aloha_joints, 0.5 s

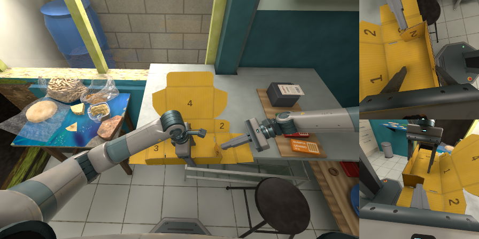R joints 80 53 -128 98 -16 34 61, 478 -183 46, -11 81 -57, 99 13 0, 0. L joints 34 17 -61 112 -137 93 161, 452 -47 15, 5 -31 -95, -100 0 -5, 88. Torso joints 838. Base. Head 2 53. Camera 124 1 705, 60 2 -80, 3 -100 0
[0.588, 0.289, -1.064, 1.957, -2.386, 1.620, 2.817, 0.69, 1.398, 0.918, -2.239, 1.710, -0.279, 0.601, 1.066, 0.00, 0.838, 0.000, 0.000, 0.000, 0.033, 0.927]

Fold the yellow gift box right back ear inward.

[0.588, 0.282, -1.060, 1.903, -2.348, 1.609, 2.788, 0.68, 1.314, 0.857, -2.118, 1.252, -0.203, 0.922, 1.026, 0.00, 0.837, 0.000, 0.000, 0.000, 0.035, 0.924]
